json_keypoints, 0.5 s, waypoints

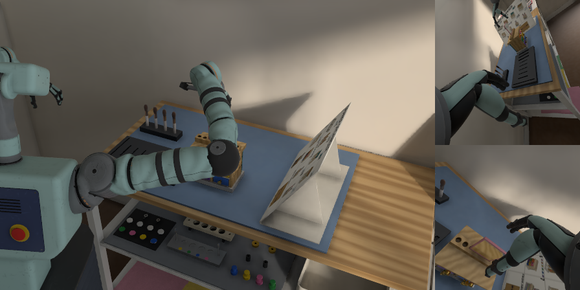R 485 -492 1050, 0 0 -100, 89 -45 0, 81, tips 13 -9 103, 20 88 105, 5 88 106. L 541 102 1017, 2 -9 -100, -26 96 -9, 69, tips 12 1 105, 18 -80 105, 3 -80 105. Base. Camera -749 -574 1799, 82 5 -58, 8 -100 2
{"right": {"points": [484.7, -492.0, 1169.9, 440.1, -469.3, 1049.8, 529.9, -514.6, 1050.0], "thumb": [12.9, -9.3, 103.4], "index": [20.1, 87.8, 104.7], "middle": [5.5, 87.6, 106.1]}, "left": {"points": [538.5, 112.2, 1136.8, 529.6, 144.5, 1013.3, 552.6, 59.2, 1021.2], "thumb": [12.5, 1.4, 104.6], "index": [17.6, -79.6, 105.3], "middle": [3.2, -80.2, 105.2]}, "base": [0.0, 0.0, 0.000]}

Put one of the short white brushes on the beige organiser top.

{"right": {"points": [496.3, -482.5, 1173.9, 455.8, -461.0, 1053.9, 537.1, -503.8, 1054.0], "thumb": [12.6, 1.7, 104.0], "index": [19.9, 78.6, 105.1], "middle": [5.6, 83.0, 104.6]}, "left": {"points": [538.4, 112.2, 1136.9, 529.5, 144.3, 1013.3, 552.5, 59.1, 1021.3], "thumb": [12.4, 1.4, 104.6], "index": [17.6, -79.7, 105.3], "middle": [4.0, -79.7, 104.7]}}
